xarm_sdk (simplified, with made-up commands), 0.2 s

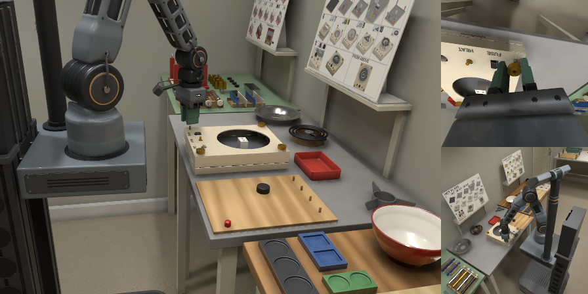R 317 183 96, -1 0 -100, -37 93 0, 24. Base. Camera 178 -964 501, 19 90 -40, 98 -19 5
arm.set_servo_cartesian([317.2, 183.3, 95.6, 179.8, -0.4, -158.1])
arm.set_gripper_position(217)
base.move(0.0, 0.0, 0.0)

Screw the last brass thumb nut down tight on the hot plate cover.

arm.set_servo_cartesian([318.2, 183.4, 93.7, 179.9, -0.3, -157.9])
arm.set_gripper_position(0)
